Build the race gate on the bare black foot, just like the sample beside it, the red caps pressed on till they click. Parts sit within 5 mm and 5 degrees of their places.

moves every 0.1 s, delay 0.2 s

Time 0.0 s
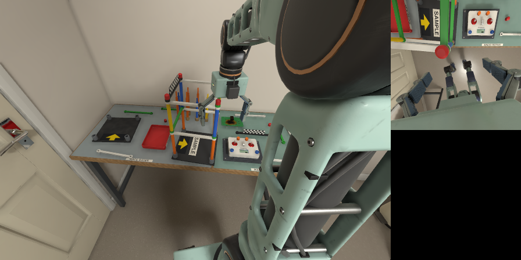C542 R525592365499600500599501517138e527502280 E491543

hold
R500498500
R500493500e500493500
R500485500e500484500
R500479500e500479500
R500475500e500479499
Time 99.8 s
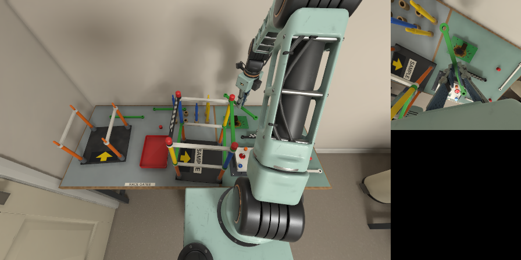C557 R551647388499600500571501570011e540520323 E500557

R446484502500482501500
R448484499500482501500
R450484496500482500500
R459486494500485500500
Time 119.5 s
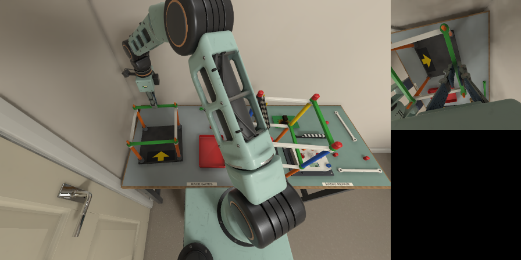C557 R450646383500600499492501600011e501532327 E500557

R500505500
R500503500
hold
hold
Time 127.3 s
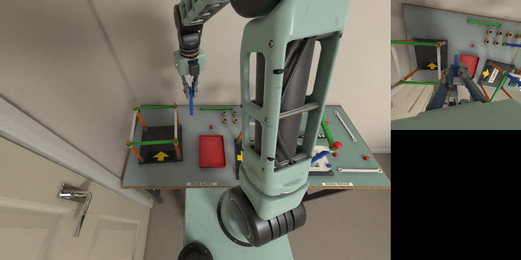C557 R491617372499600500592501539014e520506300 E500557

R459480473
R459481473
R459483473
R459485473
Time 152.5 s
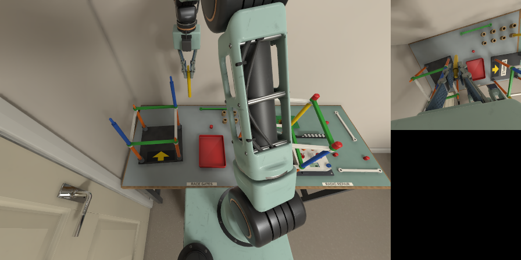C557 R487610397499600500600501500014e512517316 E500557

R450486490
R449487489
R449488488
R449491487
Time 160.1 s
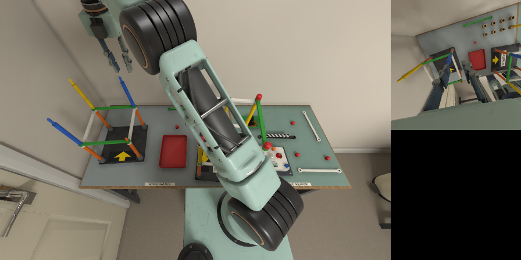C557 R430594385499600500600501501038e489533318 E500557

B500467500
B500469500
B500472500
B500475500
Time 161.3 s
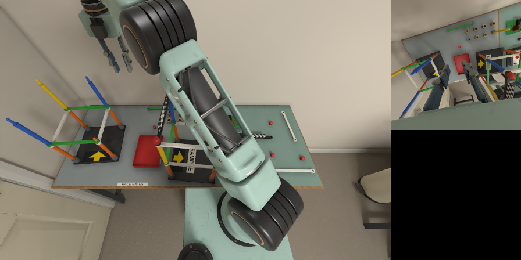C557 R430594385499600500600501501038e487533317 E500557

R501501501
R509504505
R519509510
R530515515
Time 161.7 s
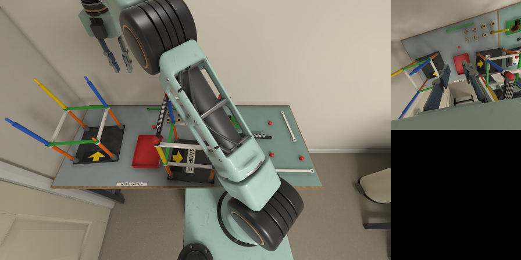C557 R431594385499600500600501501038e488532318 E500557

R539519518
R544521518
R546522516
R547522513
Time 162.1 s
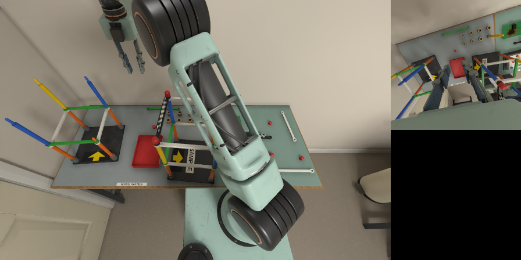C557 R445601392499600500600501501038e495528319 E500557

R548522510
R547523508
R547524506
R547526504
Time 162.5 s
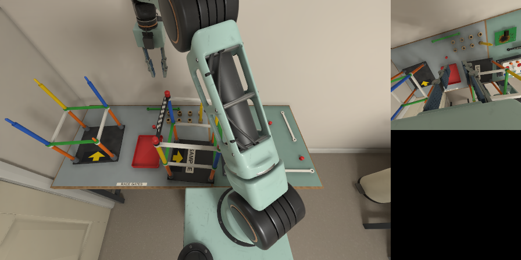C557 R465611397499600500600501500038e504523320 E500557

R546527502
R544530499
R543532497
R541534495
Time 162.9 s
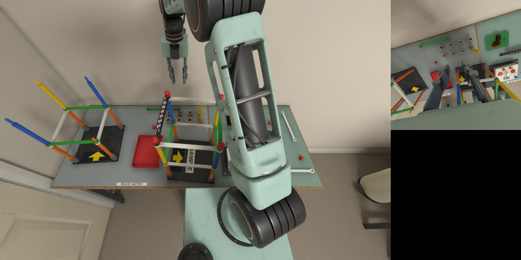C557 R486623399499600500600501500038e512521321 E500557

R538536494
R530533495
R521529496
R511523497
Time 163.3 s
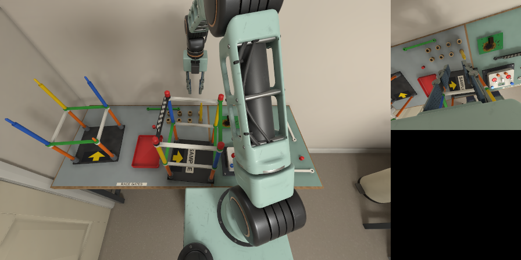C557 R503638397499600500600501500038e518522324 E500557

R505517499
R501510500
R500506500
hold
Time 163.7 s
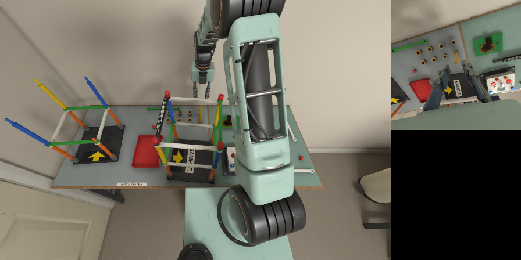C557 R507647396499600500600501500038e519525327 E500557

hold
hold
R500507499
R500516499
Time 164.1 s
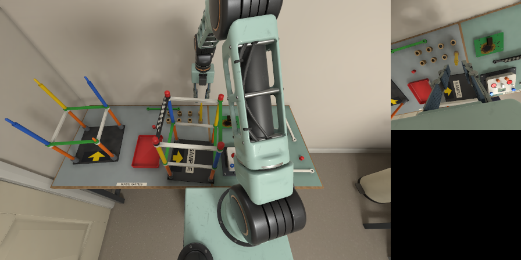C557 R507648396499600500600501500038e518525327 E500557

R500528499
R500534500
R500531500
R500522500
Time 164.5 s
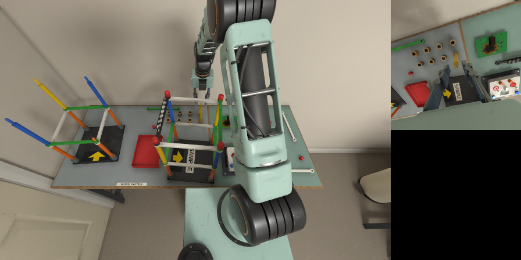C557 R507659396499600500600501500038e518530332 E500557

R500513500
R500507500
hold
hold
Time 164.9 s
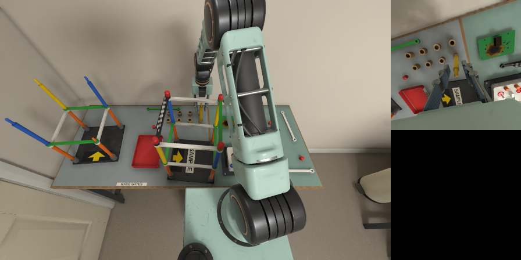C557 R507666396499600500600501500038e517534334 E500557

R500500500
hold
R500500500500500500470
hold
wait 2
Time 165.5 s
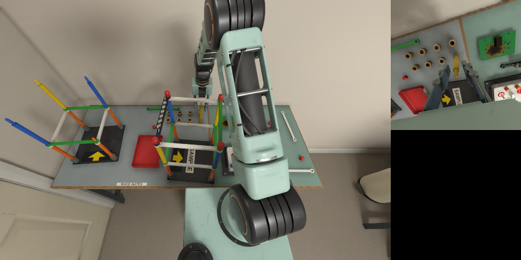C557 R507666396499600500600501500033e517534334 E500557

hold
hold
hold
hold
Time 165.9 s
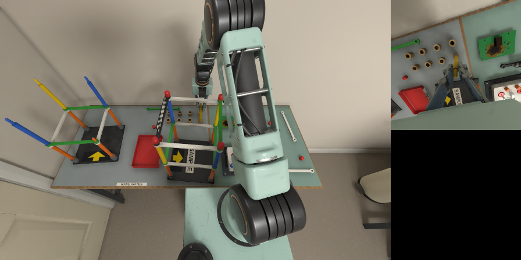C557 R507666396499600500600501500015e517534334 E500557

R500490500
R500479500
R499475499
R496475498
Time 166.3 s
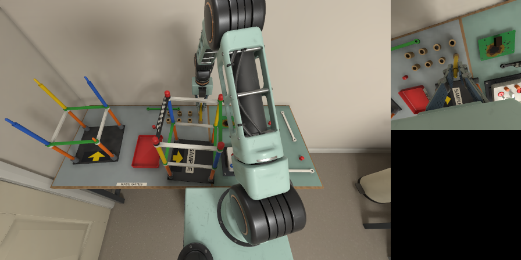C557 R507663396499600500600501500014e518531332 E500557

R486470496
R475464492
R466465488
R461468486
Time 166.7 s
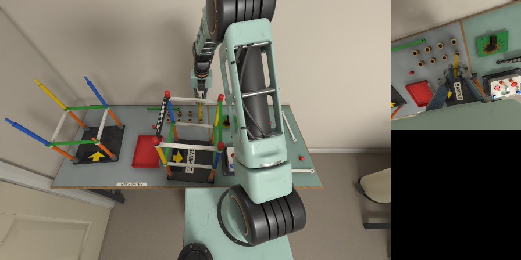C557 R503651394499600500600501500014e516524326 E500557

R458471485
R457472484499500500500
R457473482
R457474482
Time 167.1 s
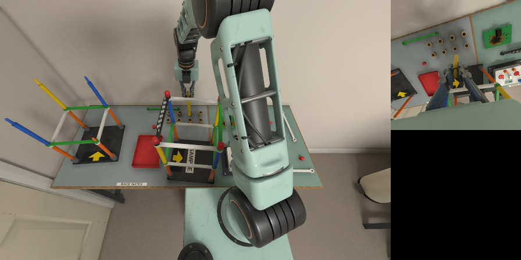C557 R486637388499600500600501500014e510519317 E500557

R456475481
R456476481
R457477480
R458476479
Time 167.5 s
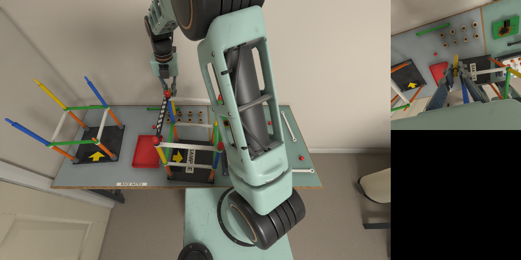C557 R467625380499600500600501500014e504516310 E500557

R457476478
R457477478
R457479477
R457479476
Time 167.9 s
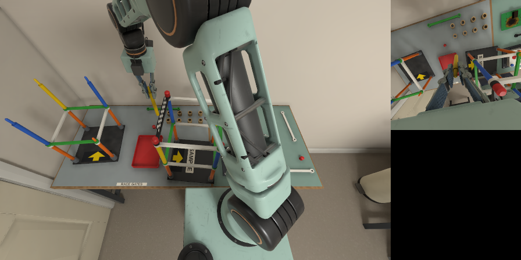C557 R449615370500600500600500500014e498515305 E500557

R457479476
R457480476
R457483475
R456485474
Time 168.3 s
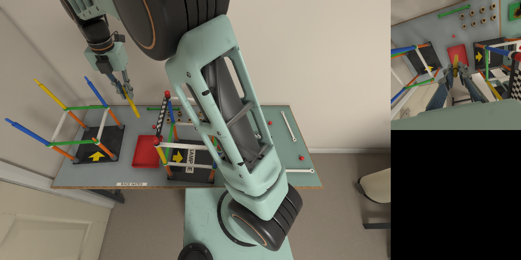C557 R430605360500600499600500500014e491517301 E500557

R455487473
R455491472
R455497471
R457503472
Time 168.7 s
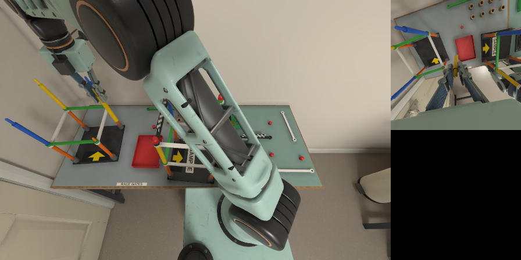C557 R411599348500600499600500501014e481523298 E500557

R465510476
R474515482
R485515490
R494514496
